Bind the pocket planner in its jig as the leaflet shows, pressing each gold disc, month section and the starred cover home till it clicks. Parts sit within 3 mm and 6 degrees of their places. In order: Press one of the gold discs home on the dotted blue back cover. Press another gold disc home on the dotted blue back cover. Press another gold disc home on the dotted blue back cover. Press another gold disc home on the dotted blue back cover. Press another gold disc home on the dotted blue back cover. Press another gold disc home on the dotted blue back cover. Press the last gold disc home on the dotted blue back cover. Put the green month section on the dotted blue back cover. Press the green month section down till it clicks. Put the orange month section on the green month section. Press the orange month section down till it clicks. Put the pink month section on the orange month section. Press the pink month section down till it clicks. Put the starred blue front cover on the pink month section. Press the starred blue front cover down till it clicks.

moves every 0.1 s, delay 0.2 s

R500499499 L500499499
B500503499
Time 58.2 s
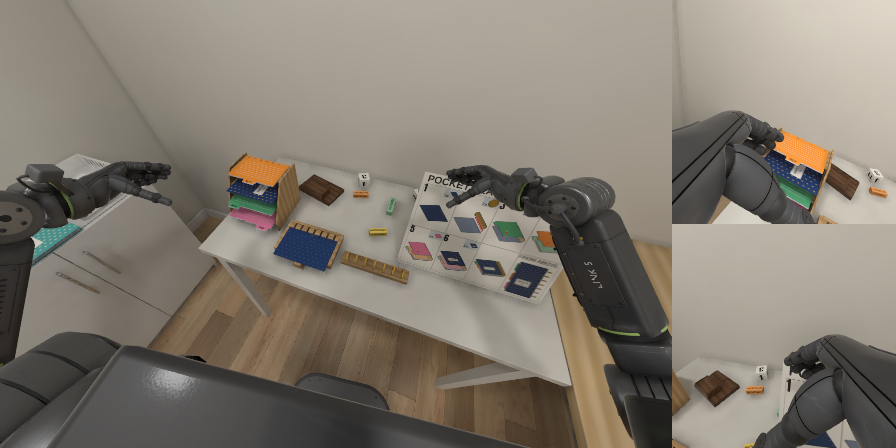C551 R568590346429565526529493595080t513490603i518589604m503590605r489590602l476588586e612600248 L417578335573558537541507409081t513510603i518411604m503411605r489410602l476412586e389598235

B499512496
B498525491
R496499499 L496501499 B497537487
B496547484
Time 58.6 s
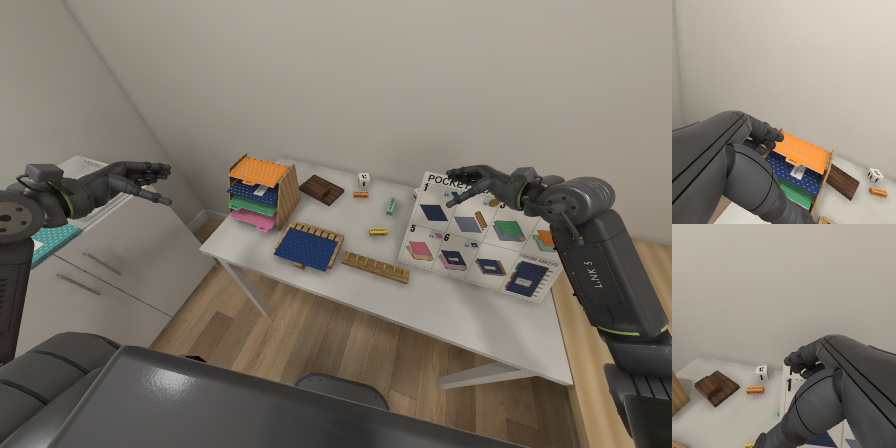C551 R567590346429565526529493595080t513490603i518589604m503590605r489590602l476588586e611600248 L416578335572558537541507409081t513510603i518411604m503411605r489410602l476412586e388598235

B495555482
B495560480
B496562478
B496562478
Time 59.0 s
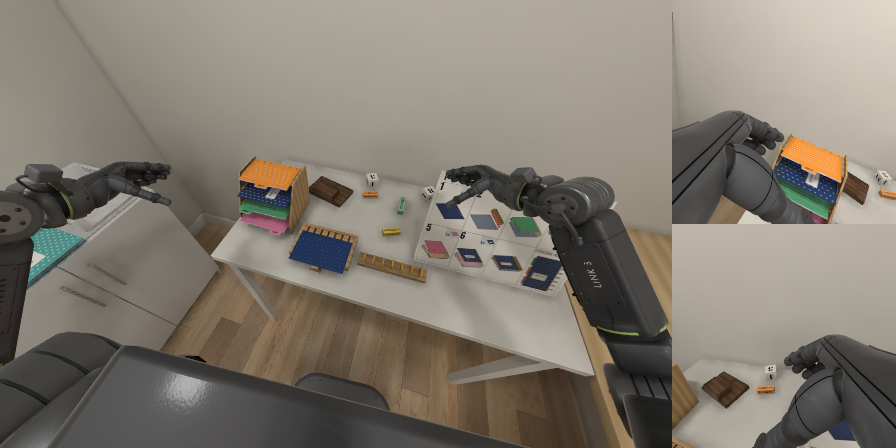C551 R567590346429565526529493596080t513490603i518589604m503590605r489590602l476588586e615600249 L416578335573558537541506409081t513510603i518411604m503411605r489410602l476412586e392599234

B496559480
B496552482
B497543485
B497533489
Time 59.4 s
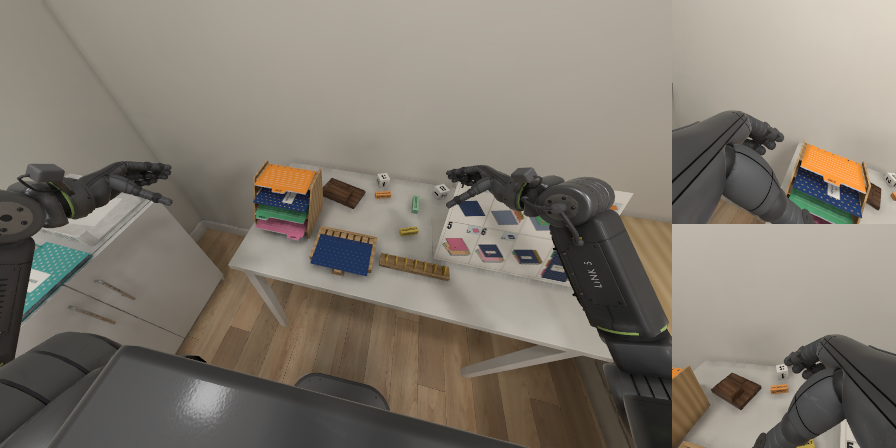C551 R568590346429565526529493595080t513490603i518589604m503590605r489590602l476588586e615600249 L417578335573558537541506409081t513510603i518411604m503411605r489410602l476412586e392598234

B498521493
hold
hold
hold
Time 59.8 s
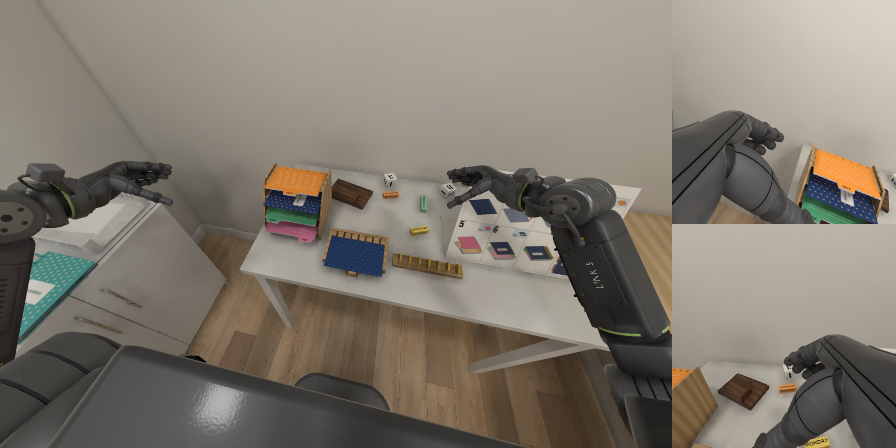C551 R569590346429565526529493595080t513490603i518589604m503590605r489590602l476588586e614600248 L417578334573558537541506409081t513510603i518411604m503411605r489410602l476412586e391598235

hold
hold
hold
hold
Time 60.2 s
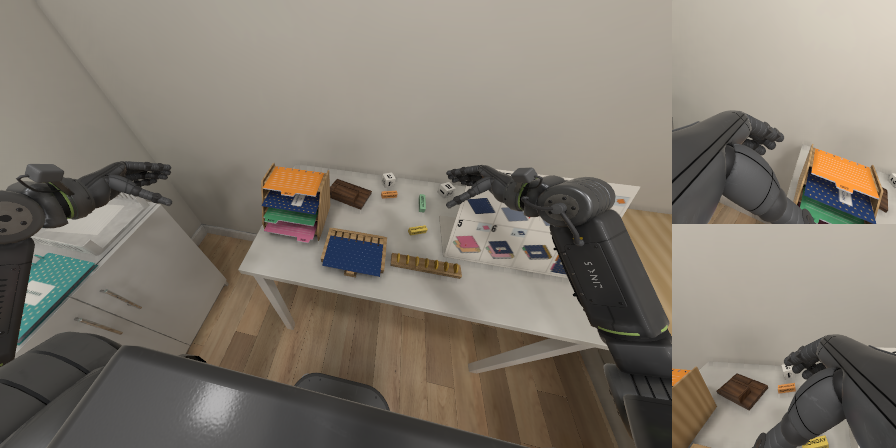C551 R568590346429565526529493595080t513490603i518589604m503590605r489590602l476588586e611600248 L416578335573558537541507409081t513510603i518411604m503411605r489410602l476412586e388598235

hold
hold
hold
hold
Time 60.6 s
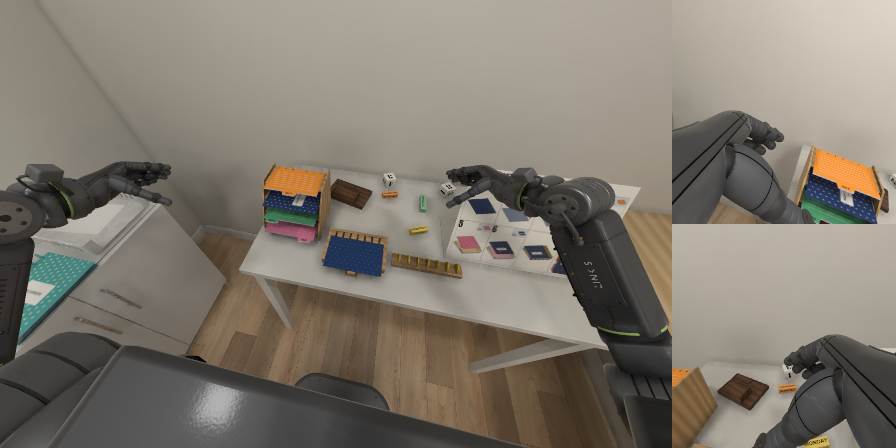C551 R568590346429565526529493595080t513490603i518589604m503590605r489590602l476588586e612600248 L417578335573558537541506409081t513510603i518411604m503411605r489410602l476412586e389598235

hold
hold
Ri501500500r500491501l500498501
Rm501500500r500464495l502480506
Ri502500500m502500500r502446473l505455497
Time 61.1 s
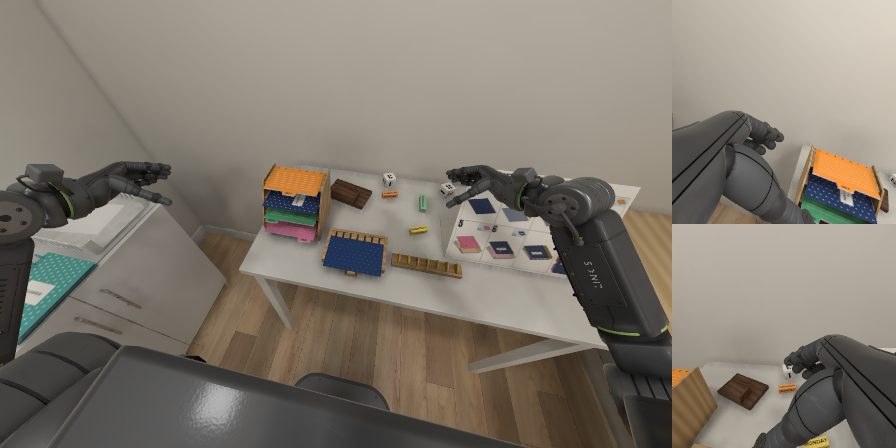C551 R568590346429565526529493595080t513490603i518589604m503590605r489590602l476588586e612600248 L417578335573558537541506409081t513510603i518411604m503411605r489410602l476412586e389598235

Rr502455456l506448474
Rl504466460
Rr501496480l502488467
Rl500499487
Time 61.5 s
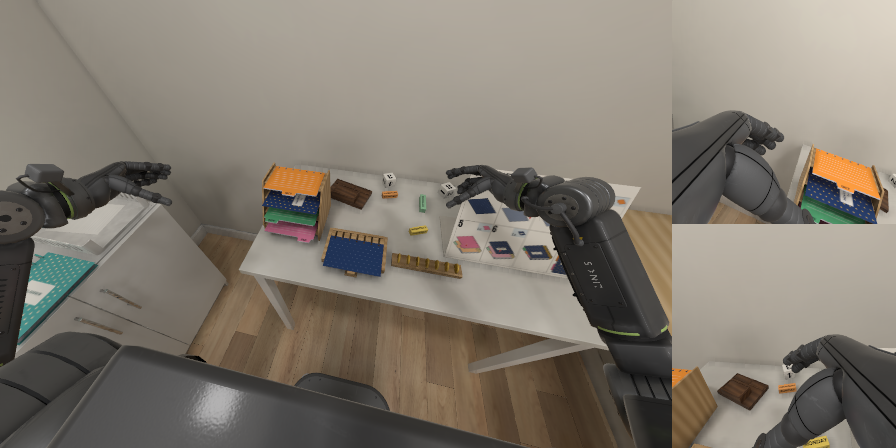C551 R568590346429565526529493595080t513490603i519589604m505590605r491537579l480544584e612600248 L417578335573558537541506409081t513510603i518411604m503411605r489410602l476412586e389598235

Rr500500498l501500498
Rr500501496l500501498
Rr500500498l501500499 Li501500500r500509501l500502501
Rr500500498l500500499 Lm501500500r500536496l502520506
Rr500500499l500500499 Li502500500m502500500r502554473l505545497
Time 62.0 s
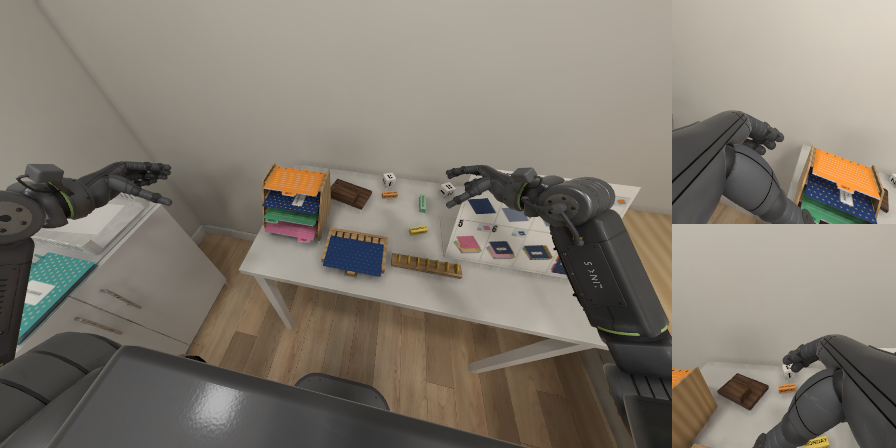C551 R568590346429565526529493595080t513489603i520589604m505590605r492533557l482533551e612600248 L417578335573558537541506409081t513510603i518411604m503411605r489410602l476412586e389598235

Lr502545457l506552474
Lr502522461l504534460
Ll502512467
Ll500501487
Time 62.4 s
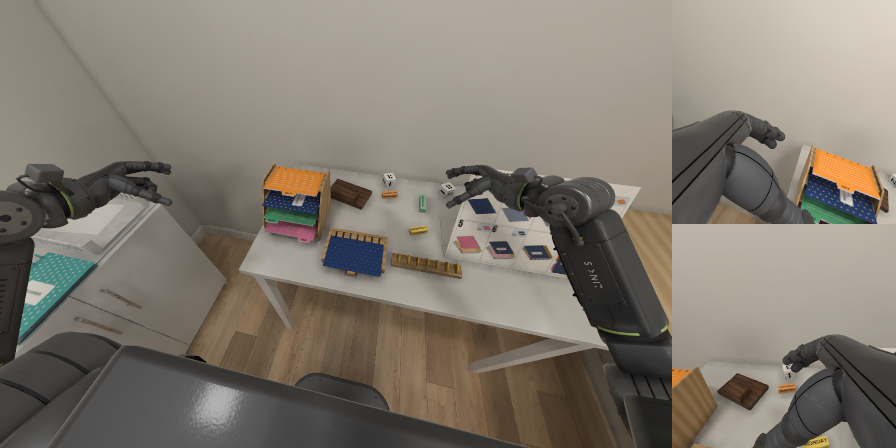C551 R568590346429565526529493595080t513489603i520589604m505590605r492533556l482533550e612600248 L417578335573558537541506409081t513510603i520411604m505411605r491466570l481464575e389598235

Lr500500498l501500498
R500499499e509490498 Lr500500498l500500498
Re520474495 Ll500499498
Re530458492 Lr500500498l500499498
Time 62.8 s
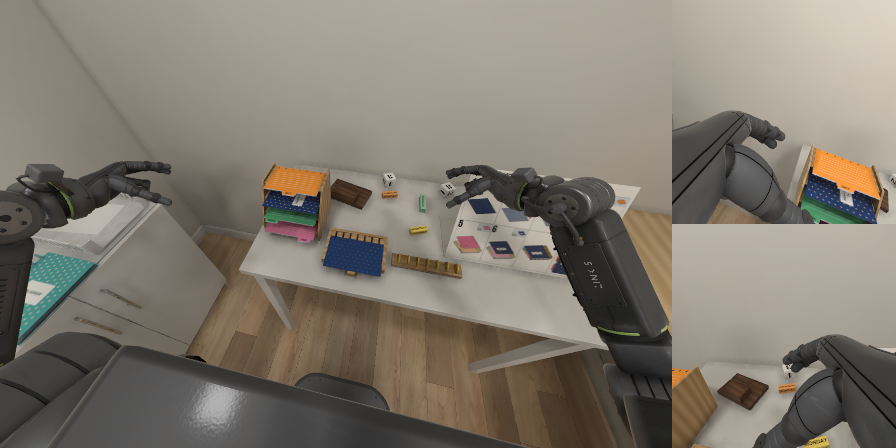C551 R568590346429565526529493595080t513489603i520589604m505590605r492533556l482533550e612600248 L417578335573558537541506409081t513511603i520411604m505411605r491467559l482468553e389598235

Re531450492
Re528448493
Re523450495 Lr500499499
Re518453497
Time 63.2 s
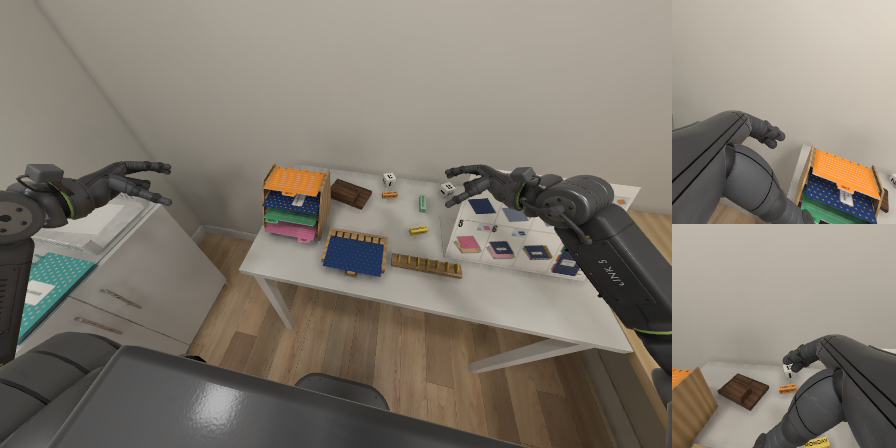C551 R567590346429565526529493596080t513489603i520589604m505590605r492533556l482533550e619590247 L417578335573558537541506409081t513511603i520411604m505411605r491467556l482467550e389598235

Re514458498
Re511460499
Re508462501
Re506465501
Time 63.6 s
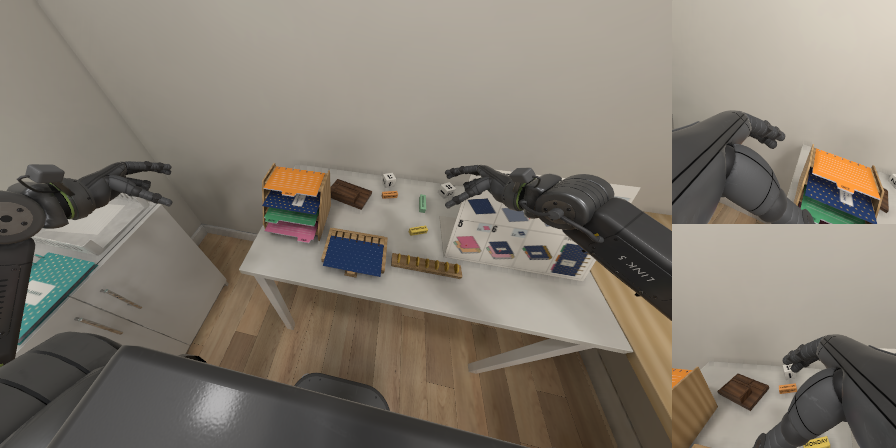C551 R567590346429565526529493596080t513489603i520589604m505590605r492533556l482533550e626575245 L417578335573558537541506409081t513511603i520411604m505411605r491466556l482467550e389598235

Re504467502
Re502468504
Re502467504
Re500466505 Le499499501
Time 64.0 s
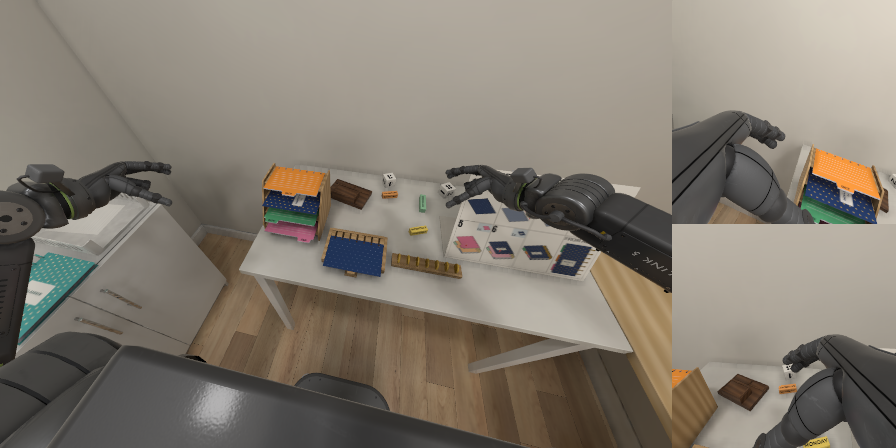C551 R568590346429565526529493595080t513489603i520589604m505590605r492533556l482533550e628564246 L417578335573558537541506409081t513511603i520411604m505411605r491466555l482467550e389599235

R500500498t500503501i500494501m500497500e498468505 L500500499501501501500t500497501i500506501m500503500
R499502497501498498500t500509501i500488501m500491500e498476504 L502503498503505505500t500491501i500512501m500509500
R498505496502496496500t500512501i500486501m500488500e498488504 L505507498505511511500t500489501i500514501m500512500
R496508495504493494500t500511500i500488500m500488500 L509513497509518519500t500489500i500512500m500512500
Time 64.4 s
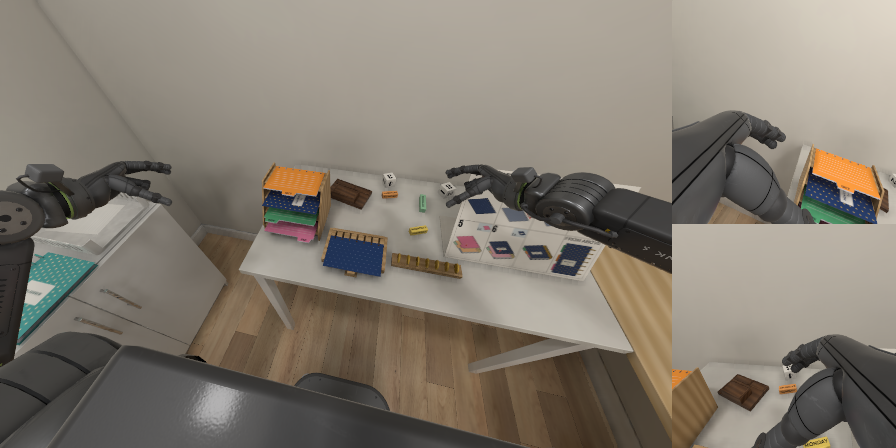C551 R568590346429565526529493595080t513491604i520585605m505588605r492533556l482533550e628553247 L417578335573558537541507409081t513509604i520415605m505412605r491466555l482467550e389598235

R495510494505491492500t500511500i500489500m500488500 L511517497512523525500t500489500i500511500m500512500
R493512492506489490500t500512500i500489500m500488500 L513520496515527529500t500488500i500511500m500512500
R491514491507487489500t500514500i500489500m500488500 L514521496516529531500t500486500i500511500m500512500
R490516491508485488500t500512500i500488500m500488500 L513520496517529532500t500488500i500512500m500512500
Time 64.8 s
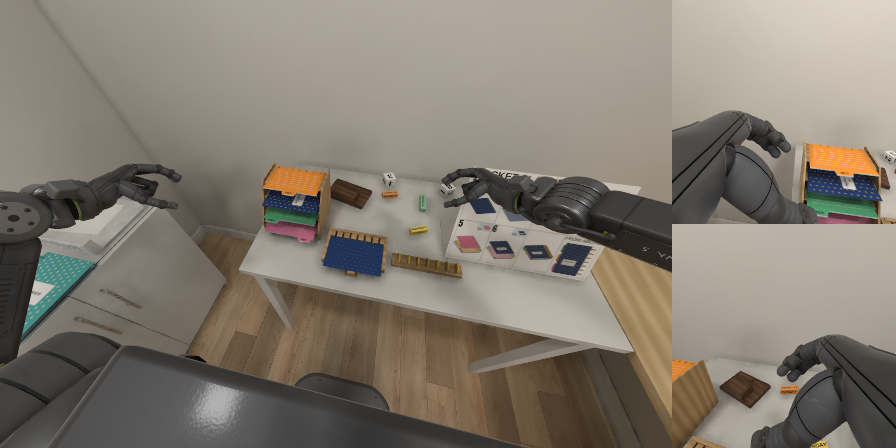C551 R567592345431568524523488597057t513503604i520571606m505575605r492533556l482533550e628550248 L419582334568567531524519405057t513497604i520429606m505425605r491466556l482467550e389598235

R489517491509484487500t500510500i500487500m500488500 L513520497518529532500t500489500i500512500m500512500
R489518492509484487500t500510500i500494500m500488500 L513520497519529532500t500490500i500506500m500511500
R489518492509484486500t500509500i500495500m500495500 L513520498519529532500t500492500i500504500m500505500
R490518492509484486500t500504500m500495500e487469522 L513520498520528532500t500496500m500504500
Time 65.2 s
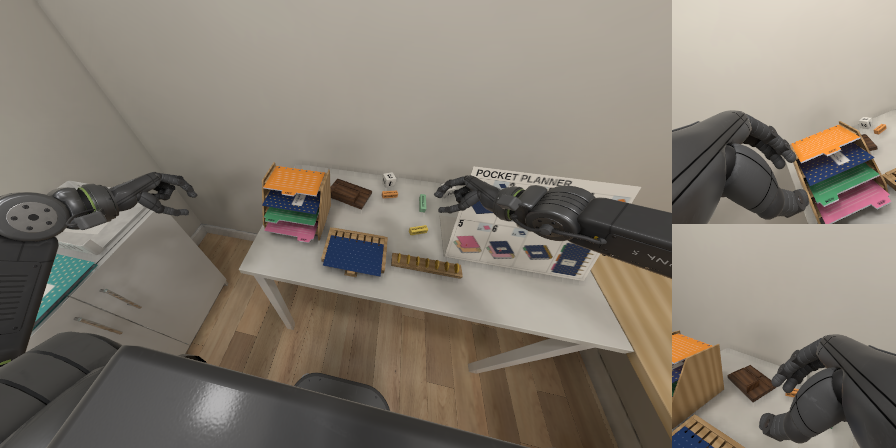C551 R564598342437575520503477597025t513519605i520555606m505558605r492533556l482533550e627549249 L423590333548584526479539411025t513481605i520445606m505442605r491466556l482467550e389598236

R491517493509484486500t500504500e485466523 L513520498520528532500t500500499i500502499
R492516493509484486500t500503499i500497499m500496499e486472521 L513519498521528532500t500493498i500505499m500505499r500500499l500500499
R493517493509484486500t501510497i499495498m500495498r500500498l500500498e489485517 L512519498521528532500t500498500i500501500m500501500r501500500l500501500
R492518493509483486500t500501500i500500499m500501500r500501500l501500500e490493517 L512519499521528532500m500499500r501500500l500501500
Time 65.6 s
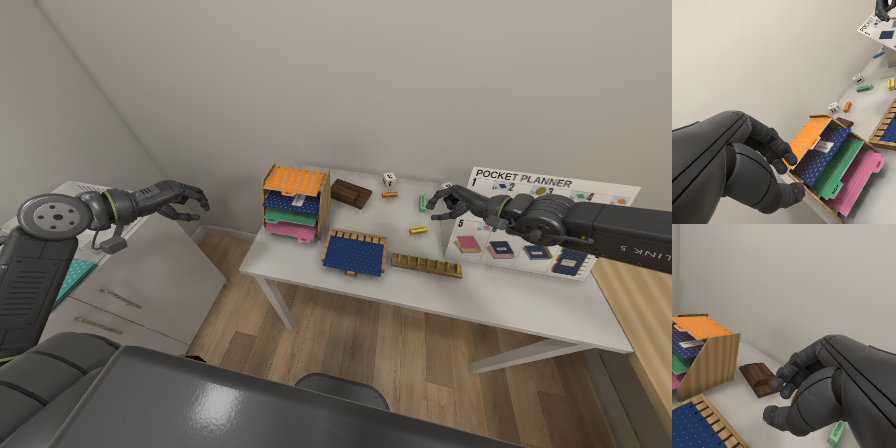C551 R561604340446582518482468593014t513526605i520552606m505552606r492533556l482533550e624542254 L426597333526591533439542433016t513476604i520448605m505447605r491466555l482467550e388598238

R492519494509483486500i500502501m500502501l500500501 L512520499521528531500t500502501i500498500r500500501
R491518495509483486500i501503501r500500501l500500501 L512520500521528531500m500499500r499500500
R491519496509484486500e493503514 L511521500521529531500i500499500l500499500
R492518496509484486500e494505512 L511521501521529531500
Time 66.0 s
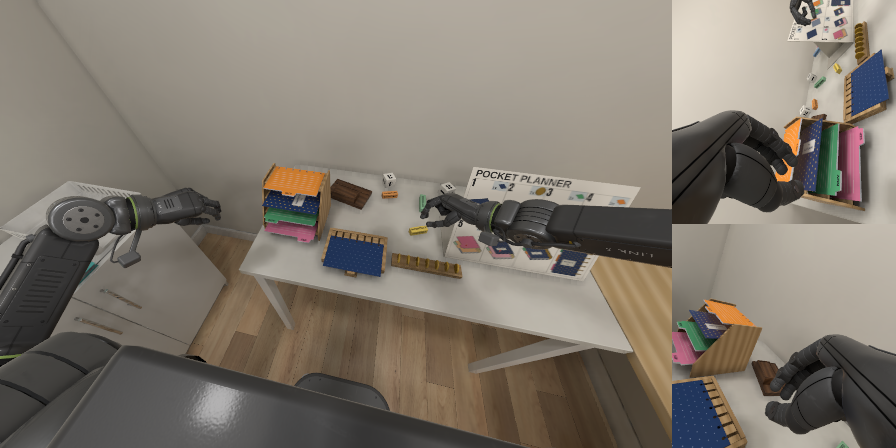C551 R559609338454587517463464586009t513529604i520551605m505551605r492534555l482533550e621539260 L429602333509588547413530460013t513473604i520448605m505448605r492466555l482468550e388597239

R492519496509484486500e493505513 L510521501521529531500
R493520496509484486500 L511521502520529531500
R493521497509484487500 L510521502520529531500
R493522497509484487500 L510522503520529531500
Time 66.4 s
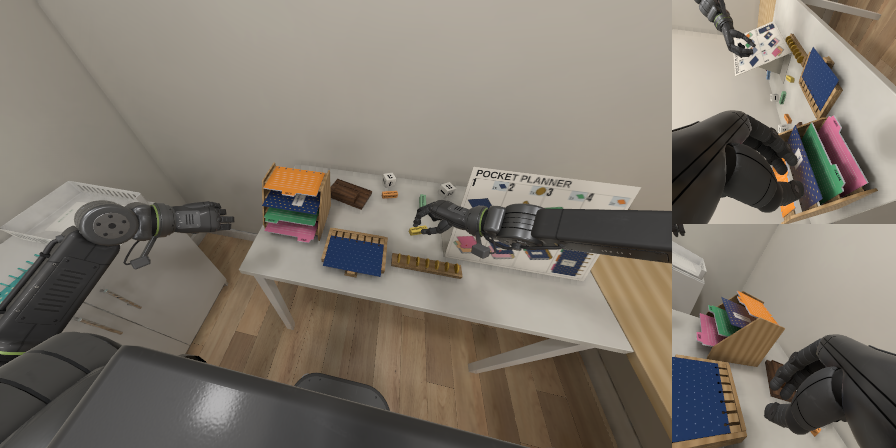C551 R556616337465592519443463574011t513528605i520552605m505552606r492534556l482533550e619540264 L432609334498576565400503494014t513474604i520447605m505447605r491466555l482467550e386595240

R493522498509484487500 L509523504520529530500e491484510
R492523498509483486500 L510523505520530530500e491482513
R492524499509483486500 L510524506519530530500
R493526500509484486500 L510524508518531531500
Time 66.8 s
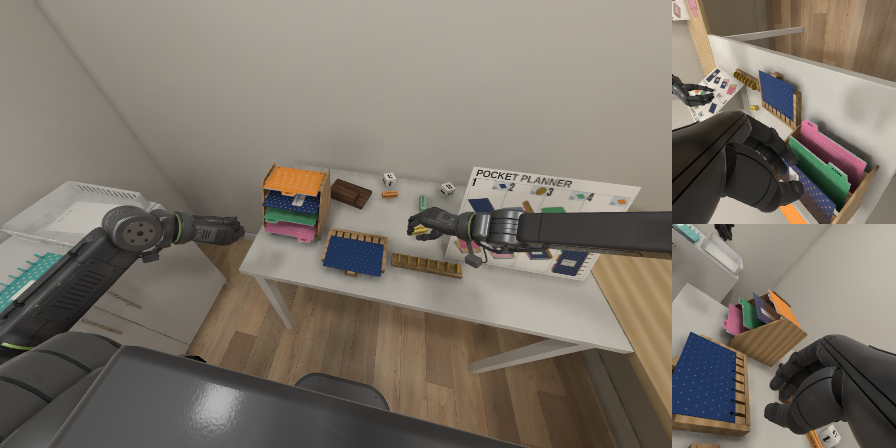C551 R554623337475594523426466558011t513528605i520552605m505552606r492533556l482533550e616542268 L435615336499559581408467522014t513474604i520447605m505447605r491466555l482467550e384592242

R493528501509484486500 L510525509517531531500
R493531502509484486500 L510526511517531531500
R493533503509485487500 L510527512516532530500e497485532
R494533504508486489500 L511529515515532530500e503497532
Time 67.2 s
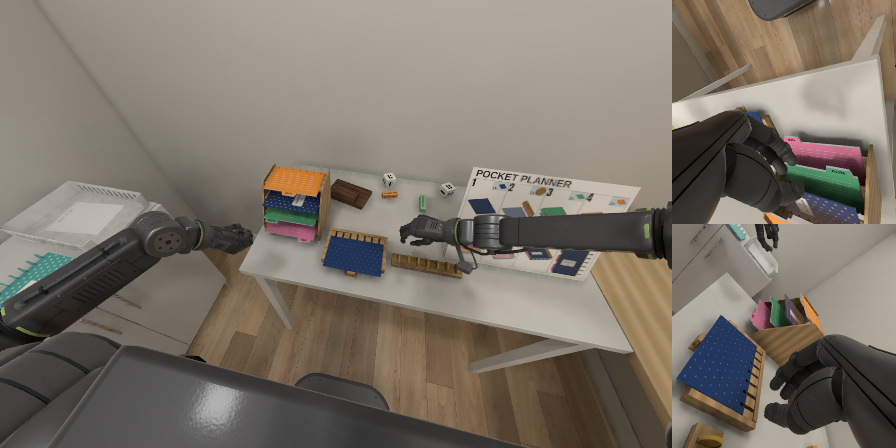C551 R552632337486595529411475538011t513528605i520552605m505552606r492533556l482533550e612545274 L439624340513541590440430540014t513474604i520447605m505447605r491466555l482467550e381586248

R495531504507489490500 L512531518514532530500e510511531
R496526504506491492500 L513535523513532530500e518526529
R497522503505493494500 L515536525511531528500
R498517502503495496500 L516533524509526523500
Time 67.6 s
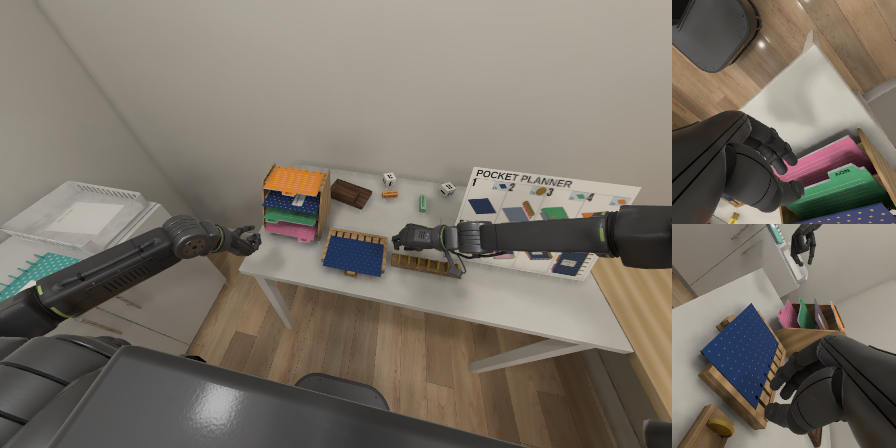C551 R550643339493593536404484523011t513528605i520552605m505552606r492533556l482533550e608551279 L443634345532533589482410540014t513474604i520447605m505447605r491466555l482467550e381583258

R499512501502496497500 L514526520506520518500
R499507500 L510516512504512511500e513513516
hold
R500501499
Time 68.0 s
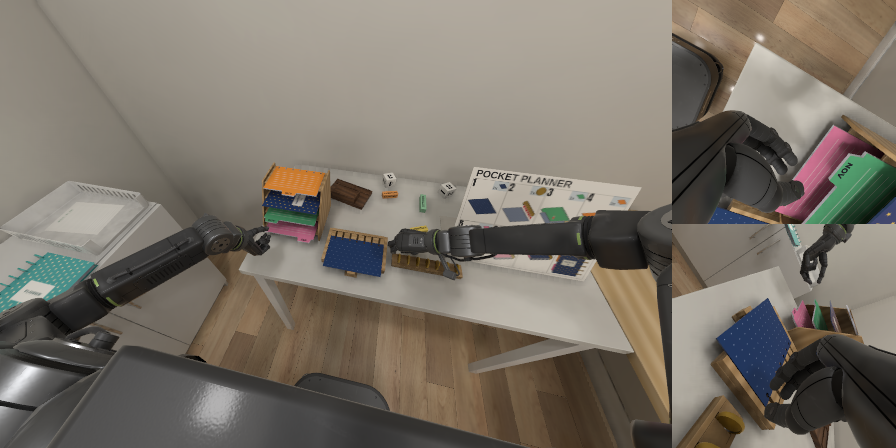C551 R550648340495592539402488516011t513528605i520552605m505552606r492533556l482533550e606555281 L448644353548535581515406532014t513474604i520447605m505447605r491466555l482467550e388593265

hold
hold
hold
hold
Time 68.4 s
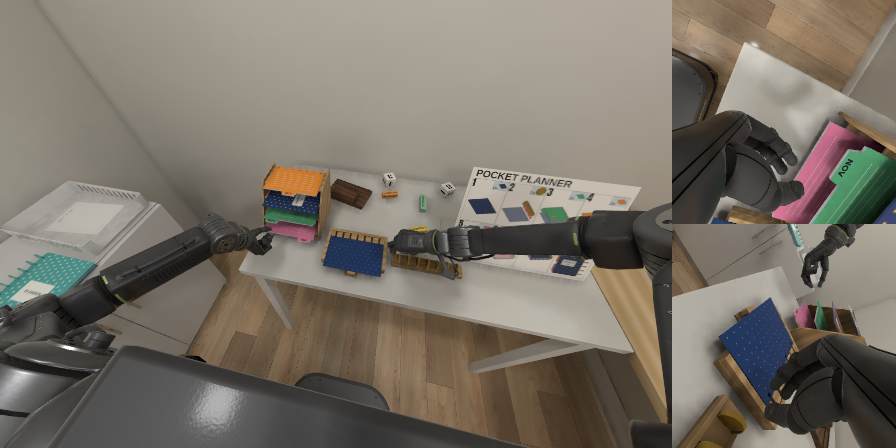C551 R550649340496592539402489516011t513528605i520552605m505552606r492533556l482533550e605556282 L449645354549536579519407530014t513474604i520447605m505447605r491466555l482467550e389593268

hold
R501499498
L500499498
hold
hold
R500499499 L500499499
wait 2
R502504499
R506511501
R508520502
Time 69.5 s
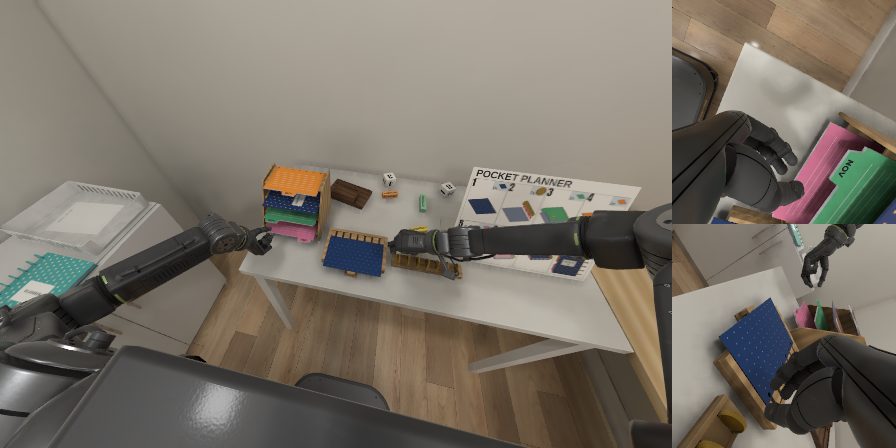C551 R550649340496592539402489516011t513528605i520552605m505552606r492533556l482533550e605556282 L449645353549536579519407530014t513474604i520447605m505447605r491466555l482467550e389593268

R510525503
R508526502
R506523501
R503516499
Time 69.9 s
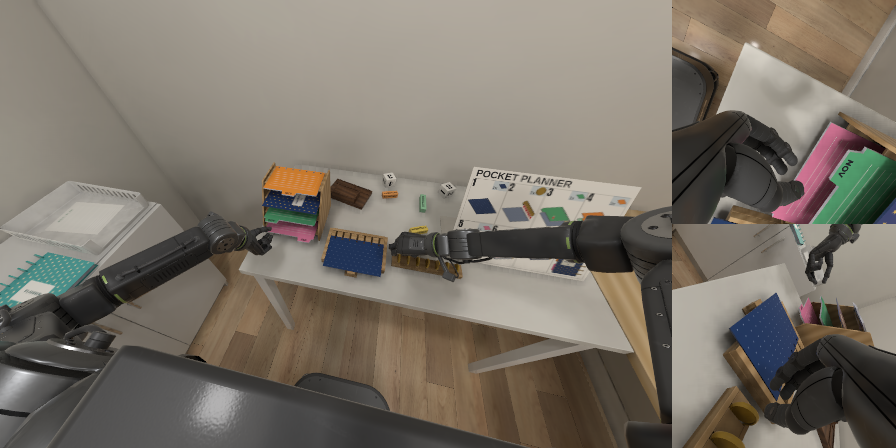C551 R551653341496592539402489516011t513528605i520552605m505552606r492533556l482533550e605560282 L449645353549536579519407530014t513474604i520447605m505447605r491466555l482467550e389593268

hold
hold
hold
hold
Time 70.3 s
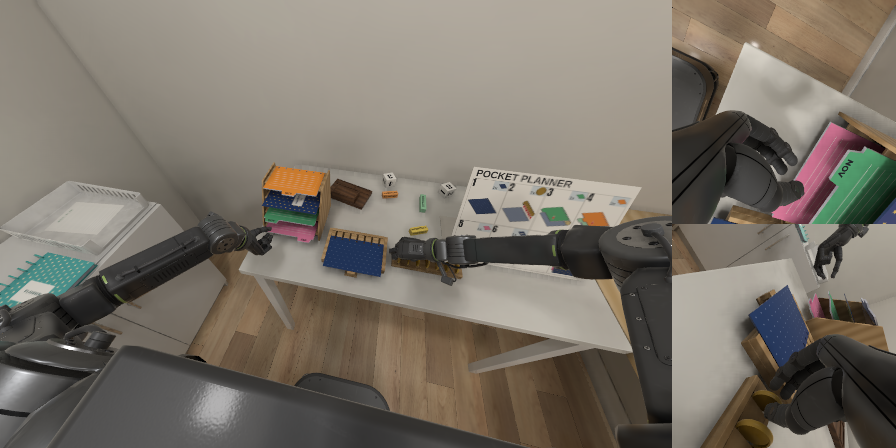C551 R553660341495592539402489516011t513528605i520552605m505552606r492533556l482533550e603565282 L449645353549536579519407530014t513474604i520447605m505447605r491466555l482467550e389593268

R500500500t500504500i500497500m500496500
Rt500506500i500495500m500494500
hold
Rt500505500i500495500m500494500
Rt500500499i500495500m500499499
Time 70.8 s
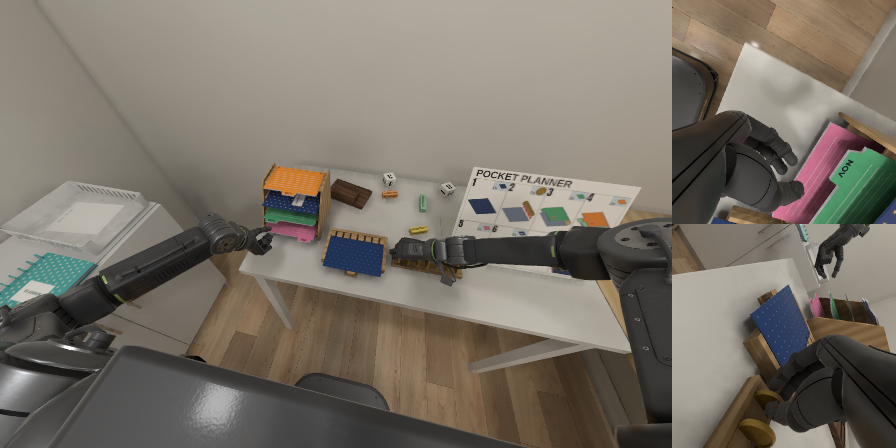C551 R553660342496592539402489516006t513530605i520550605m505549606r492533556l482533550e603565282 L449645353549536579519407530014t513474604i520447605m505447605r491466555l482467550e389593268

Rt500503499i499499500m500498499
Rt501510496i499497498m500496497r500500499l500500499
R501498499t502517494i498496497m499493496r500500497l501500498
R500491499t502519493i498493497m499492496
